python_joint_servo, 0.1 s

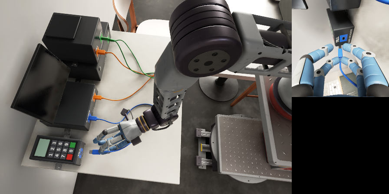R joints -10 69 114 158 80 6, 852 207 69, 82 52 -23, -26 -2 -97, 20, tips 18 -23 147, 18 13 147, -18 7 146, -18 -8 146. Torso joints 511. Camera 712 311 759, 1 -41 -91, -99 -11 4
arm.servo_j([-0.177, 1.206, 1.995, 2.758, 1.395, 0.096])
arm.gripper.move(0.020)
arm.move_thumb(0.018, -0.023, 0.147)
arm.move_index(0.018, 0.013, 0.147)
arm.move_middle(-0.018, 0.007, 0.146)
arm.move_ring(-0.018, -0.008, 0.146)
torso.move(0.511)

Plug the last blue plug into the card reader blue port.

arm.servo_j([-0.174, 1.229, 1.956, 2.756, 1.380, 0.100])
arm.move_index(0.018, 0.012, 0.146)
arm.move_middle(-0.018, -0.042, 0.100)
arm.move_ring(-0.018, 0.041, 0.101)
